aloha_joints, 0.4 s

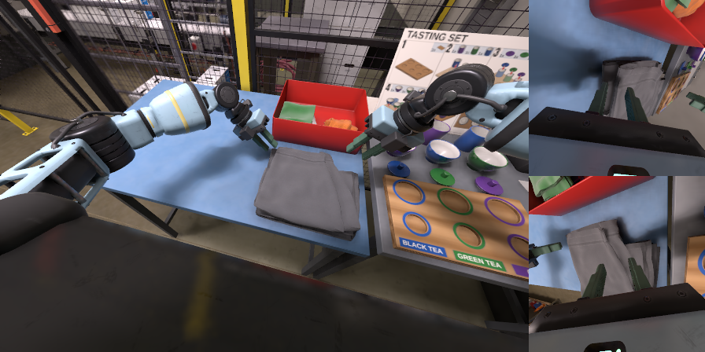R joints 124 41 -99 95 -77 64 -129, 564 -146 157, 13 36 -92, 3 -93 -36, 40. L joints 98 32 -77 70 110 -64 22, 613 109 71, 1 -66 -75, -8 -75 66, 31. Torso joints 409. Base. Head 14 54. Camera 183 18 504, 56 14 -81, 25 -97 0
[1.706, 0.563, -1.351, 1.218, 1.929, -1.112, 0.390, 0.28, 2.168, 0.718, -1.735, 1.660, -1.349, 1.116, -2.251, 0.37, 0.409, 0.000, 0.000, 0.000, 0.251, 0.951]

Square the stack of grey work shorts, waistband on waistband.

[1.674, 0.488, -1.336, 1.100, 1.959, -1.104, 0.396, 0.28, 2.167, 0.718, -1.735, 1.660, -1.348, 1.115, -2.253, 0.37, 0.409, 0.000, 0.000, 0.000, 0.251, 0.951]
